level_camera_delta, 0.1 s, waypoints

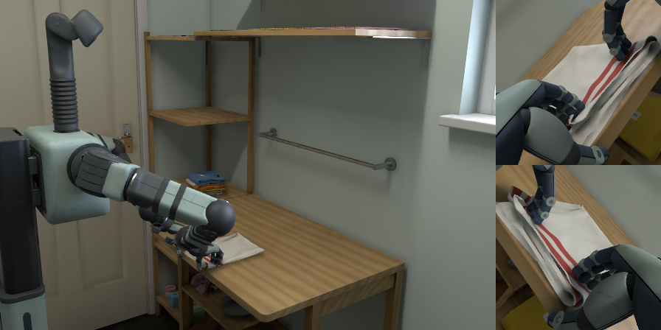R -125 716 1449, -2 97 26, 60 -20 77, 50, tips 12 8 104, 18 71 105, 3 71 105, -11 71 102. L -192 716 1548, 25 96 -12, -93 21 -29, 50, tips 12 -8 105, 18 -70 105, 3 -71 105, -10 -71 102. Base. Camera 726, 0 25 97, 100 -1 0

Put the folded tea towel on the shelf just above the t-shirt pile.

R497503498504500494498t500501500i500499500m500499500r500499500 L497502497504500494499t500499500i500501500m500500500r500500500 B500500500
